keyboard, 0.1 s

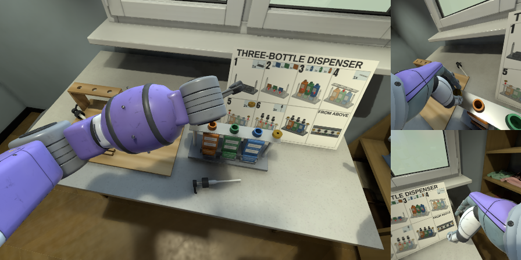R 465 330 237, -42 78 47, 74 0 68, 31, tips 15 15 124, 15 78 125, 6 43 74, -10 40 66. L -3 406 335, 18 97 13, 61 -1 -80, 16, tips 15 -29 124, 24 -59 125, 7 -62 126, -10 -42 56. Base. Head 3 54. Camera 573, 0 81 58, 100 0 0

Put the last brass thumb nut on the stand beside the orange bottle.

R> x1 L> a1 f1 x15
